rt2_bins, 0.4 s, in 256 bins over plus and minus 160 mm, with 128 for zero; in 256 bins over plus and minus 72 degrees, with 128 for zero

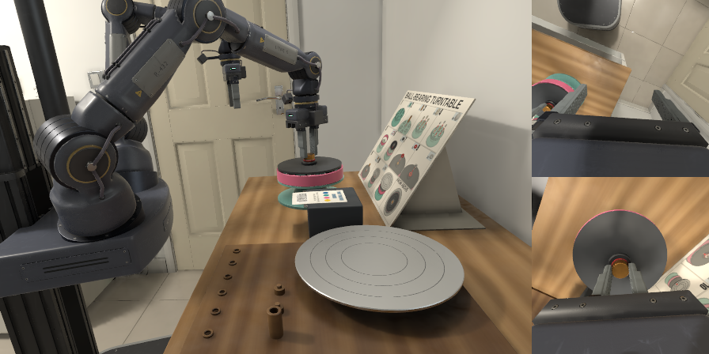R 563 17 132, 0 0 -100, 91 42 0, 27. L 402 264 266, 0 0 -100, 0 100 0, 110. Base. Camera 282 -843 329, 17 95 -28, 98 -20 -8

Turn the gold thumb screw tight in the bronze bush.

0 128 128 128 128 128 127 152 128 128 128 128 128 128 0 128 128 128
